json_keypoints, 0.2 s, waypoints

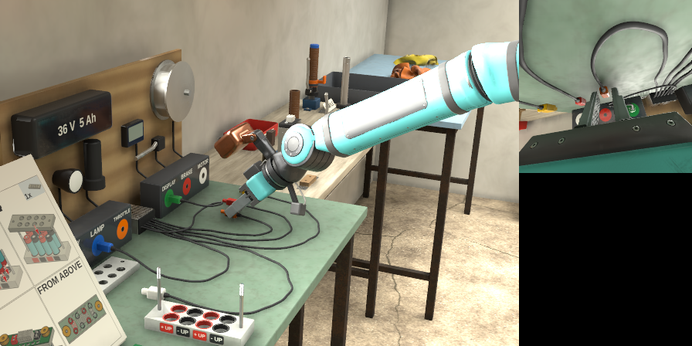R 699 -182 20, 70 -11 -71, 16 99 0, 23. Camera 242 1153 587, 28 -90 -33, -95 -30 3
{"arm": {"points": [615.5, -169.0, 104.9, 695.7, -203.2, 19.6, 702.5, -160.9, 19.8]}}

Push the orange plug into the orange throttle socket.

{"arm": {"points": [616.0, -169.3, 102.3, 696.4, -202.7, 17.1, 702.9, -162.1, 17.3]}}
